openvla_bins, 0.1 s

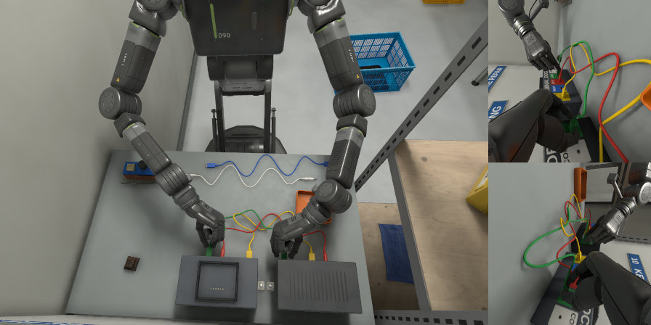R -97 237 827, -4 97 22, 100 4 -2, 0, tips 15 34 124, 16 55 126, 7 44 74, -10 40 66, -22 39 60. L 113 260 807, -7 95 31, 100 8 -1, 14, tips 15 -26 125, 15 -67 126, 6 -44 74, -10 -40 66, -21 -39 59. Base. Camera 901, -3 -46 -89

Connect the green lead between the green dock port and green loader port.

128 128 128 128 128 128 0 129 134 125 130 122 125 128 129 127 128 128 127 128 128 128 128 128 128 128 128 128 37 128 128 128 128 128 128 128 128 128 128 128 128 128 128 128 128 128 128
